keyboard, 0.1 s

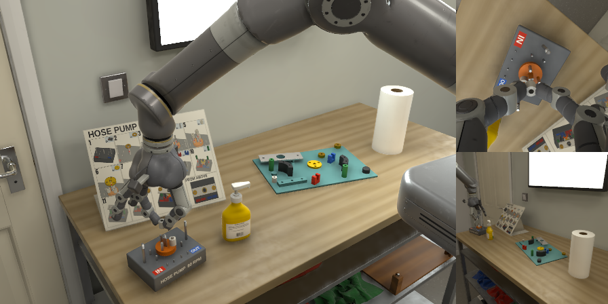R -153 562 775, -6 100 3, -91 -7 41, 9, tips 0 -18 175, 30 95 176, 0 14 177, -30 95 176. Base. Camera 1535, -1 46 89, 100 1 0

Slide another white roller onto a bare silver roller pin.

> a1 f10 s1 x9
